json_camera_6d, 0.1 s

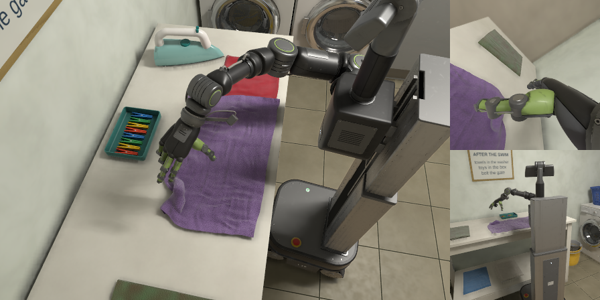R -119 34 895, -15 53 84, -53 67 -52, 83, tips 82 -4 90, 26 109 105, 6 129 102, -13 64 92, -28 57 82. Camera 1560, -3 -54 -84
{"arm": {"position": [-0.119, 0.034, 0.895], "rotation": [0.837, 0.518, -0.176, -0.526, 0.673, -0.519], "gripper": 0.083, "thumb": [0.082, -0.004, 0.090], "index": [0.026, 0.109, 0.105], "middle": [0.006, 0.129, 0.102], "ring": [-0.013, 0.064, 0.092], "little": [-0.028, 0.057, 0.082]}}

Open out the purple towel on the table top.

{"arm": {"position": [-0.118, 0.059, 0.913], "rotation": [0.797, 0.541, -0.269, -0.588, 0.589, -0.555], "gripper": 0.083, "thumb": [0.093, 0.000, 0.079], "index": [0.027, 0.120, 0.098], "middle": [0.006, 0.129, 0.102], "ring": [-0.013, 0.073, 0.096], "little": [-0.029, 0.065, 0.085]}}
